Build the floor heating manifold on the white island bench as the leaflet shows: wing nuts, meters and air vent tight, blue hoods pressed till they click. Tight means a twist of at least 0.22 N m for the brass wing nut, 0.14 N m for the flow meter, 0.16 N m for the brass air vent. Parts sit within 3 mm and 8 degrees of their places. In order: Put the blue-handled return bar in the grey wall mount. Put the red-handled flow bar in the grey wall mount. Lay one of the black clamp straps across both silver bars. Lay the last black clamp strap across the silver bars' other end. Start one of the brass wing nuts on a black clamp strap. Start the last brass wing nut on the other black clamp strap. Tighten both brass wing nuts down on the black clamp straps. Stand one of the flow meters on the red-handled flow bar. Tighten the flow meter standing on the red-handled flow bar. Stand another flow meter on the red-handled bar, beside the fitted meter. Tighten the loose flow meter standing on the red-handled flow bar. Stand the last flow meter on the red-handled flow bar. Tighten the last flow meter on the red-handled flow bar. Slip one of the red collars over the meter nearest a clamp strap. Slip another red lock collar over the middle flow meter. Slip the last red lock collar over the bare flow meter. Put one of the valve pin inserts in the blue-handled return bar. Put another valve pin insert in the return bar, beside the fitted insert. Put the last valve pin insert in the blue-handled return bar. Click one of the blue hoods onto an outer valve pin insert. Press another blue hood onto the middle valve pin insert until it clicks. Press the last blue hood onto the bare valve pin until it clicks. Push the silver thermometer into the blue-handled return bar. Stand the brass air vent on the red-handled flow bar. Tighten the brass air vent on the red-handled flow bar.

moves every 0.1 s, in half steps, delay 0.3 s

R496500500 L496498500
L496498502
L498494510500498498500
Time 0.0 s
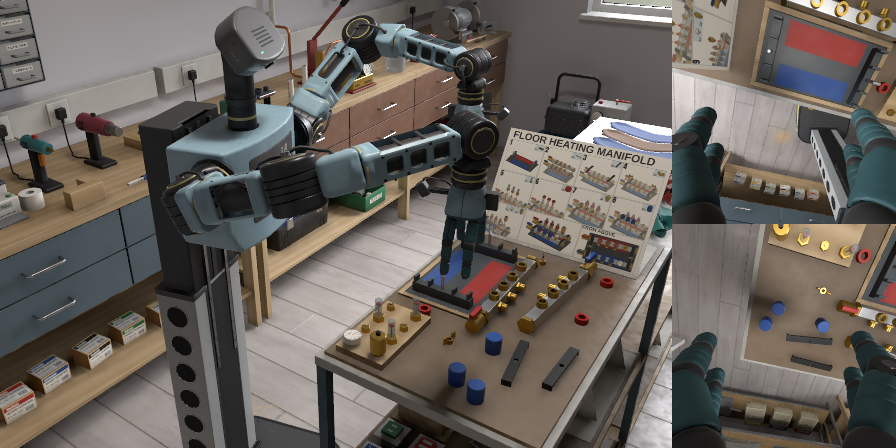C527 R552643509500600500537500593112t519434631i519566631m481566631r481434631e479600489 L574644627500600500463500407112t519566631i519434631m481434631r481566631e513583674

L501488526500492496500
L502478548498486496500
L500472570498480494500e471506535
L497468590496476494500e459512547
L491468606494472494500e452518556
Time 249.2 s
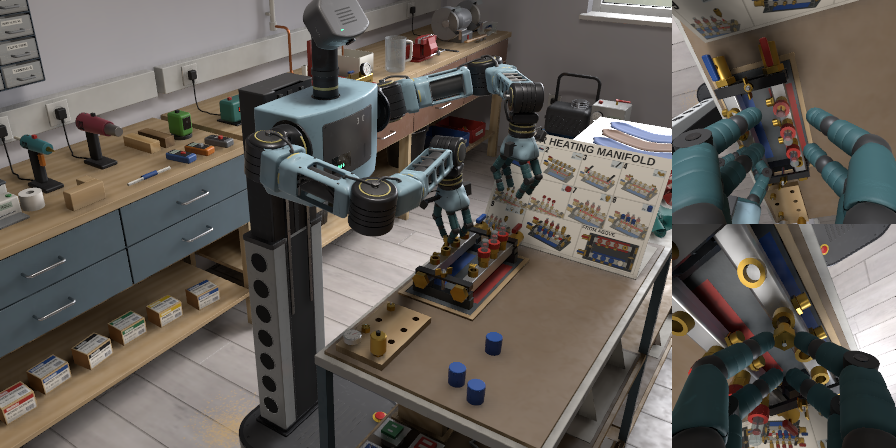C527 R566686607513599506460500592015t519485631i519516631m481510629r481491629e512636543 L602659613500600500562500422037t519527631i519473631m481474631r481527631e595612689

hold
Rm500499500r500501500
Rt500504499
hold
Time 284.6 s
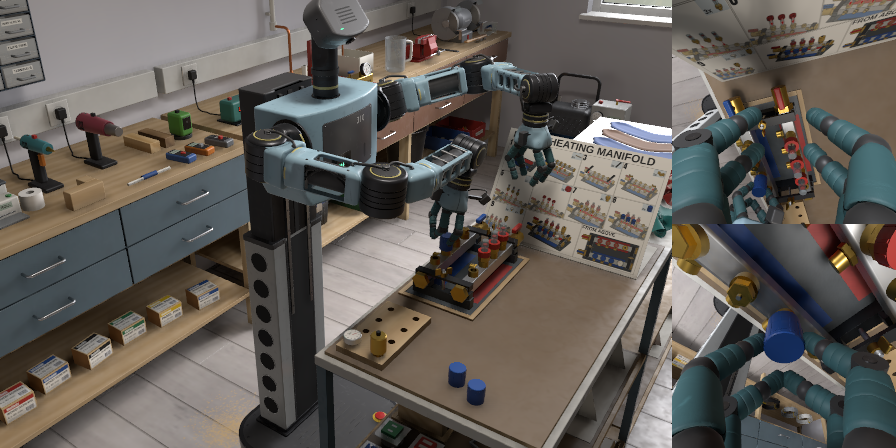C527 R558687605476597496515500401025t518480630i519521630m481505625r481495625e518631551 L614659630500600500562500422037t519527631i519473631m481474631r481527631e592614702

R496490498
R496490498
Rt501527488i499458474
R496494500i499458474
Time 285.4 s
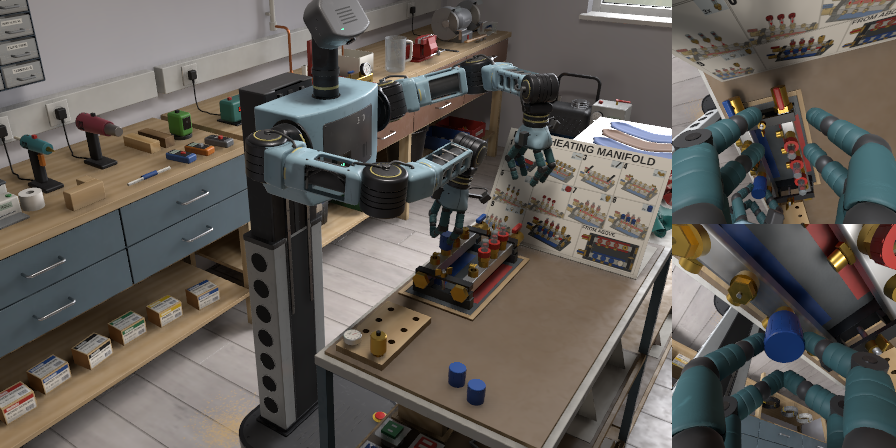C527 R557686605476597496515500401025t518480630i519521630m481505625r481495625e518631551 L614659630500600500562500422037t519527631i519473631m481474631r481527631e592614702

R498502500496500500500i499458474
R498504500496500498500i499458473m500477484
R500504500i499458473
R498502500i499458473
Ri499458473
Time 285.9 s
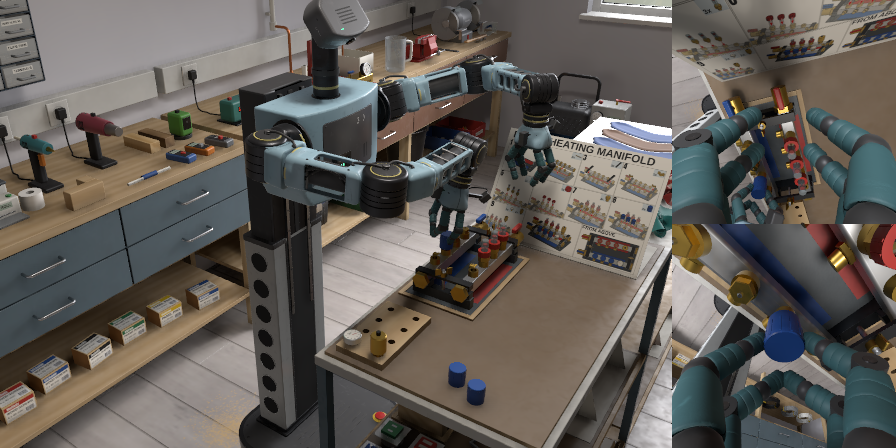C527 R558686605476597496515499401025t519480630i519521630m481505625r481495625e518631552 L614659629500600500562500422037t519527631i519473631m481474631r481527631e592614702

R494500500i499458473
R494500498i499458473
R496500498i499458473
R500500496i499458473
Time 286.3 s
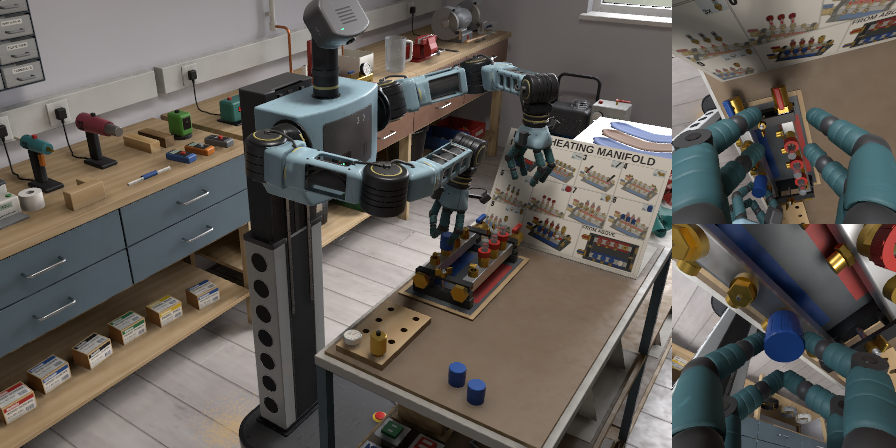C527 R558686605476597495515498401025t519480630i519521630m481504625r481495625e518631552 L614659629500600500562500422037t519527631i519473631m481474631r481527631e592614702

R500500498i499458473
R500500502i499458473
Ri499458473
R494502502i499458473
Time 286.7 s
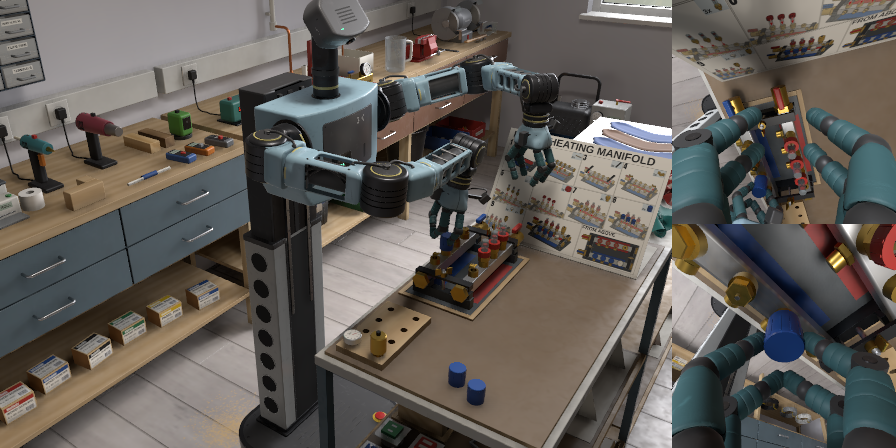C527 R558686605476597495515498401025t519480630i519521630m481504625r481495625e518631552 L614659629500600500562500422037t519527631i519473631m481474631r481527631e592614702

Ri499458473
R494502498i499458473
Ri499458473
R498502498i498458473
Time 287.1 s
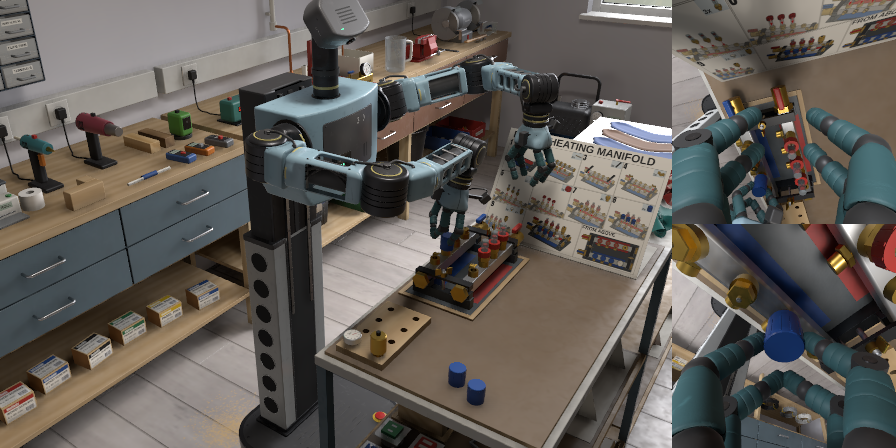C527 R558687605476597495515498401025t519480630i519521630m481504625r481495625e518631552 L614659630500600500562500422037t519527631i519473631m481474631r481527631e592614702

Ri498458473
R498502500i498458473
Ri498458473
Ri498458473
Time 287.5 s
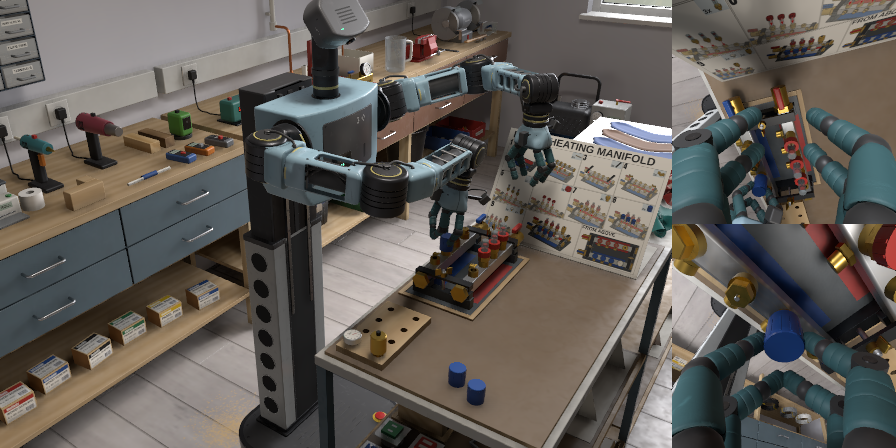C527 R558687605476597495515498401025t519480630i519521630m481504625r481495625e518631552 L614659629500600500562500422037t519527631i519473631m481474631r481527631e592614702

Ri498458473
Ri498458473
Ri498458473
R498504500i498458473
R498512500i498458473
R496518500i498458473
R496520498i498458473
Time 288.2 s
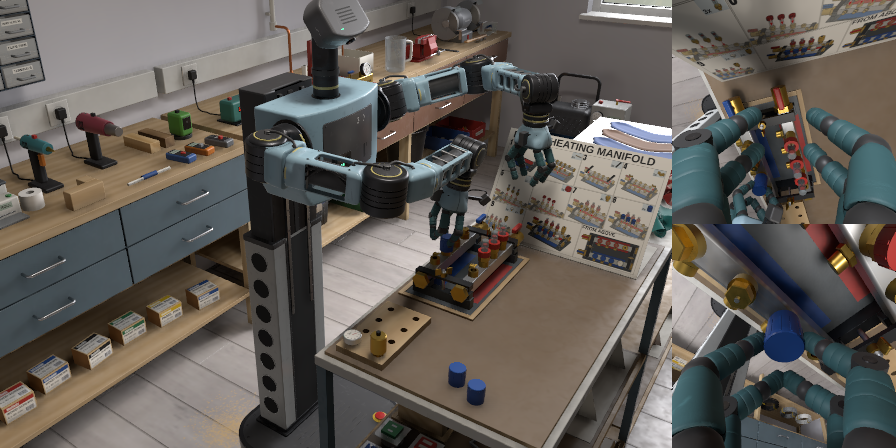C527 R558687605476597495515498401025t519480630i519521630m481504625r481495625e518631552 L614659630500600500562500422037t519527631i519473631m481474631r481527631e592614702

R496518498i498458473
R498516498i498457473
R498514500i498458473
Ri498458473
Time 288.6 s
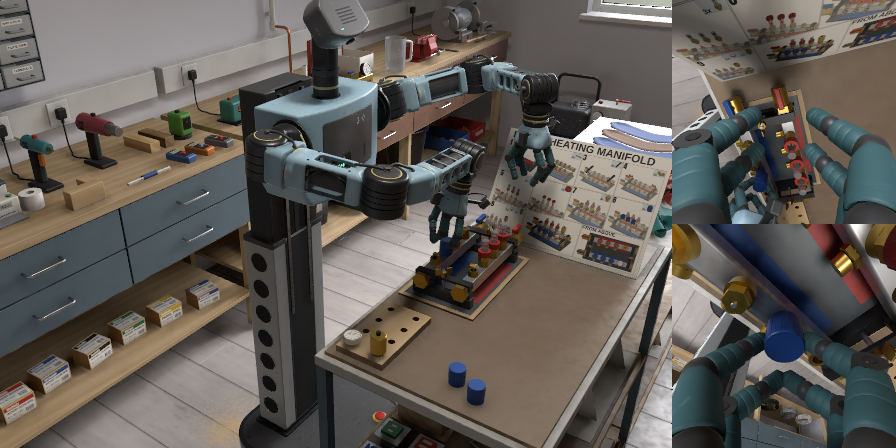C527 R558690605476597495515498401025t519480630i519521630m481504625r481495625e518632552 L614659629500600500562500422037t519527631i519473631m481474631r481527631e592614702

Ri498457473
Ri498457473
Ri498457473
Rt500528486i500458475
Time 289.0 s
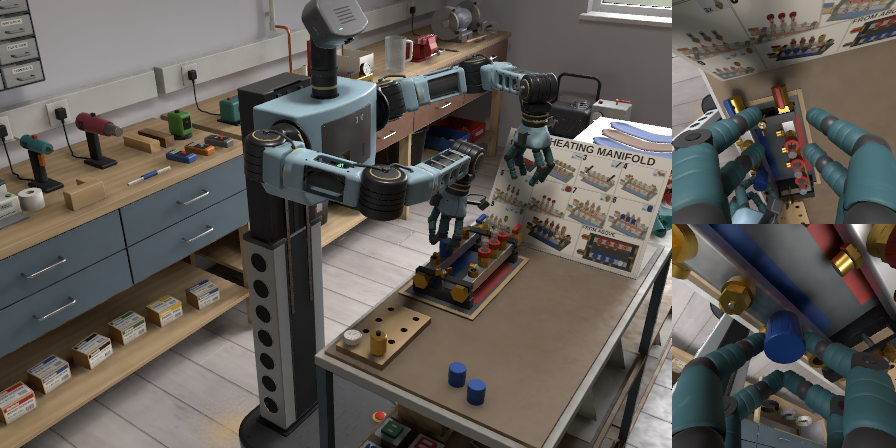C527 R557690605477597495515498401025t518480630i519521630m481504625r481495625e518633552 L614659629500600500562500422037t519527631i519473631m481474631r481527631e592614702

R500508500
R500502500
R500498500
R500494500
R498494500
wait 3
